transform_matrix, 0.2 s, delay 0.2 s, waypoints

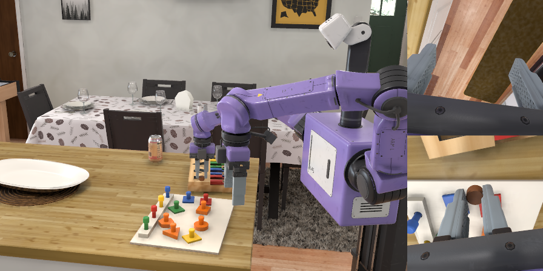R 435 -405 96, 0 1 -100, -99 15 0, 21. L 441 225 304, 0 0 -100, 0 100 0, 94. Base. Camera 659 1235 757, -13 -95 -29, -99 13 2
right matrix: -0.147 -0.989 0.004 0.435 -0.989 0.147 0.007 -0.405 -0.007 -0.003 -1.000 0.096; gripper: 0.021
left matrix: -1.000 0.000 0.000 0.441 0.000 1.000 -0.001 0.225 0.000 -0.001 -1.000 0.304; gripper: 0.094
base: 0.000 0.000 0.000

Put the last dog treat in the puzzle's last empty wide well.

right matrix: -0.144 -0.990 0.002 0.419 -0.990 0.144 0.005 -0.535 -0.006 -0.001 -1.000 0.095; gripper: 0.000
left matrix: -1.000 -0.001 0.001 0.441 -0.001 1.000 0.000 0.225 -0.001 0.000 -1.000 0.304
